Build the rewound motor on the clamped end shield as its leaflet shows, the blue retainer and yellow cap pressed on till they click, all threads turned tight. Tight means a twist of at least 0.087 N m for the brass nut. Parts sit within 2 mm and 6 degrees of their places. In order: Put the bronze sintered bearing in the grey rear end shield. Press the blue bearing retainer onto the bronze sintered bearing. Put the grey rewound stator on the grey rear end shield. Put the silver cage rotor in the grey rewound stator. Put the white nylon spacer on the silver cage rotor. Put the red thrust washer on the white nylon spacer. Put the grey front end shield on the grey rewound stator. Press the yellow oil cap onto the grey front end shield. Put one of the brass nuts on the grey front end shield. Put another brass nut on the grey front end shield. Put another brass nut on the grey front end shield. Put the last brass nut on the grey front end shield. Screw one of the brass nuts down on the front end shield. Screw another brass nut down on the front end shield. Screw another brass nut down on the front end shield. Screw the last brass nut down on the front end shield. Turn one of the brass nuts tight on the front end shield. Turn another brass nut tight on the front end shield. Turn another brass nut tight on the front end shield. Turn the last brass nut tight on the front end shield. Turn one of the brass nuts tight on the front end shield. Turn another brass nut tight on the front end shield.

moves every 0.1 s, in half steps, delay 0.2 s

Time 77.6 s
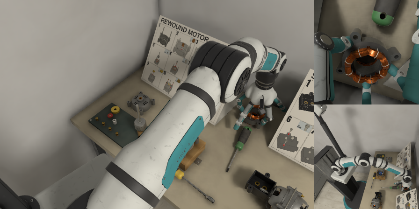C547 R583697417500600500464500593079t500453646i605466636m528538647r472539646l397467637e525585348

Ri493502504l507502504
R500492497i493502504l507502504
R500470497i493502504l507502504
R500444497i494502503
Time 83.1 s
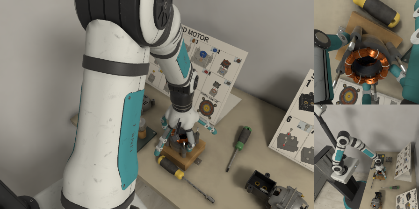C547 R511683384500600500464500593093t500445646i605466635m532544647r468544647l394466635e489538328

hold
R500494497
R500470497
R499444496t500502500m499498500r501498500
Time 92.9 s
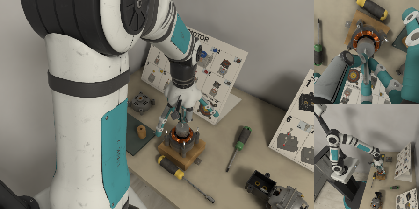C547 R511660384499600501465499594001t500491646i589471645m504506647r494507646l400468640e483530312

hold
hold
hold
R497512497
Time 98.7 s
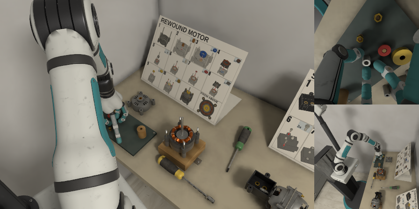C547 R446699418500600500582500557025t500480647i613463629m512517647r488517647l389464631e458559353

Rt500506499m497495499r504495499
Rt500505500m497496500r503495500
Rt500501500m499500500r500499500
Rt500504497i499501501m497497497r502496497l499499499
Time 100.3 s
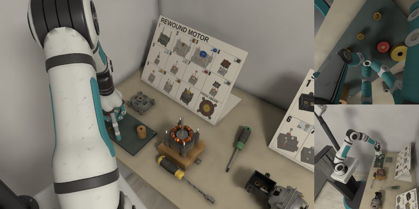C547 R447694418500600500582500557009t500488646i599468641m508511646r492510646l404469642e459557351

R538394480i495502503l504501502
R553400473500502500500
R565410465t500508495i498500501
R575422459i499500500r507493495
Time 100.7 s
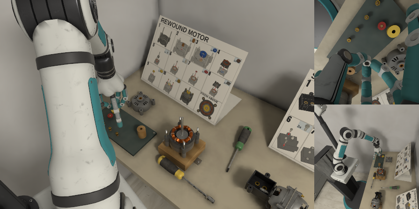C547 R453672414500600501583500556009t500488646i594470643m508511646r492510646l409471645e463544339

R585436456497502500500
R593446453
R596456450i497501501m495494496
R599464448
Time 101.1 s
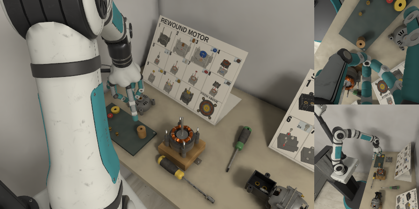C547 R470656405499600500583500555010t500488646i591470644m508511646r493510646l411471645e470534324

R601472446499502498500
R602482445
R601492446
R593500453
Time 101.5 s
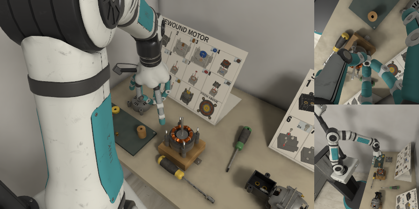C547 R492649394499600500584501554010t500488646i589471645m508511646r493510646l411471645e476529312

R567512466499502498500
R542518479
R520512489
hold
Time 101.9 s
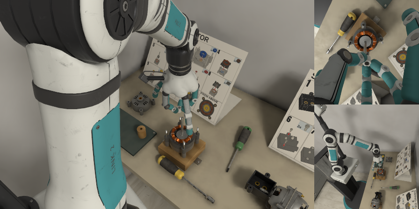C547 R509650385499600500584501554010t500488646i589471645m508511646r493510646l411471645e480527307

hold
R497502497
R499514496
R499526496502500499500
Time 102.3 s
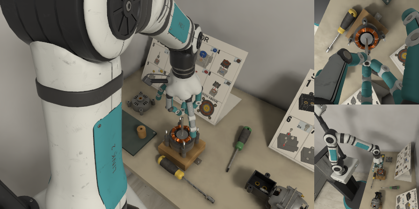C547 R511651384500600500584500554010t500488646i589471645m508511646r493510646l411471645e481528308

R499526496
R497518497
R499508498
hold
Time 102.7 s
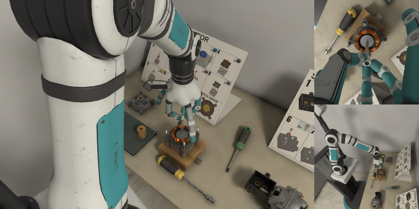C547 R511656384500600500584500554010t500488646i589471645m508511646r493510646l411471645e482529310

hold
R500520497
R500544497
R500554497
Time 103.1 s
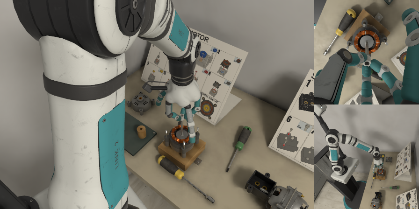C547 R510657384500600500584500554010t500488646i589471645m508511646r493510646l411471645e482529311

R500552497
R500550497
R500546497
R500534497
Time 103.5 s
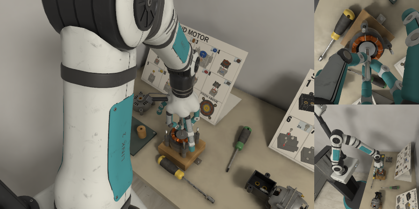C547 R511670384500600500584500554010t500488646i589471645m508511646r493510646l411471645e485532318

R500522497t500506497m496495498r505494496
Rt500502499m499498499r502498499
Rt500499500m500500499r500501500
R499498498r500501500
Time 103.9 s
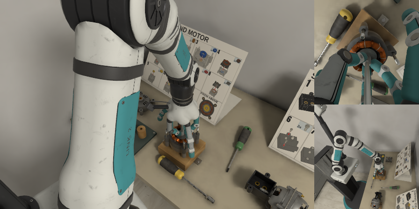C547 R511677384500600500584500554010t500488646i589471645m509511646r493510646l411471645e487535323

Rm500501500r499501500
Rt500499500m500501500
Rt500497500m502503500r498502500
hold
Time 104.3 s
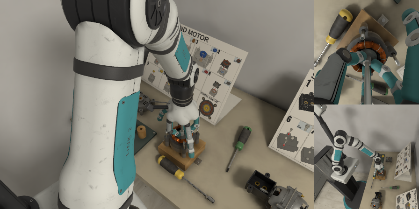C547 R511677384500600500584500554013t500486646i589471645m509512646r491512647l411471645e487535323

Rt500497500i507498497r498503500l493498496
Ri512496494l488496493
Ri511496494
Ri506498496r499502500l493498496
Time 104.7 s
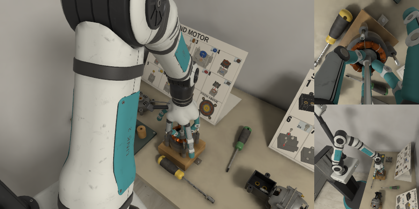C547 R511677384500600500584500554018t500483646i593470644m511514646r490513646l408470644e487535323

hold
Rm500500501r499502501
Rr499503501
R500494497r498503501
R500472497
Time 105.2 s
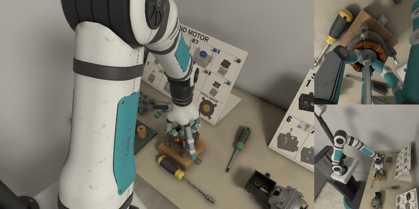C547 R511677384500600500584500554019t500483646i601467639m511514646r490514646l398467638e487535323

R499446496
R499428496i505498496r500499500l495498496
R499420496t500499501i508497494l492497494
R497422500500502500500i509497493m500501500l491497493
